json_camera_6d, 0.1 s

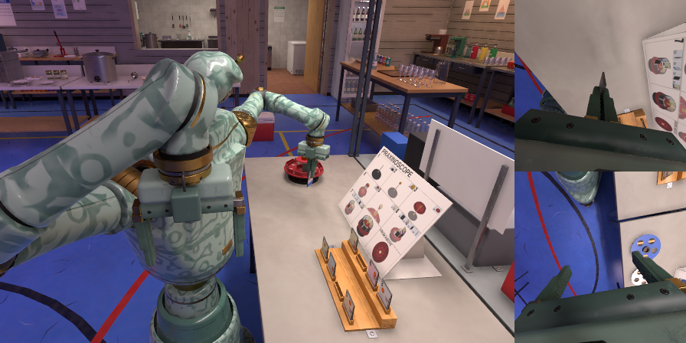R -87 110 446, 1 90 44, 99 -7 12, 110. L 206 11 1231, -5 93 36, 87 22 -45, 3. Base. Camera 715, 0 -90 -44
{"right": {"position": [-0.087, 0.110, 0.446], "rotation": [-0.140, -0.429, 0.892, 0.990, -0.072, 0.121], "gripper": 0.110}, "left": {"position": [0.206, 0.011, 1.231], "rotation": [0.498, -0.292, 0.816, 0.866, 0.218, -0.451], "gripper": 0.003}, "base": [0.000, 0.000, 0.000]}

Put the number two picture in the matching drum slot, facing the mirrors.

{"right": {"position": [-0.086, 0.110, 0.446], "rotation": [-0.140, -0.428, 0.893, 0.990, -0.072, 0.121], "gripper": 0.110}, "left": {"position": [0.200, -0.012, 1.275], "rotation": [0.237, -0.336, 0.912, 0.971, 0.104, -0.214], "gripper": 0.000}, "base": [0.000, 0.000, 0.000]}
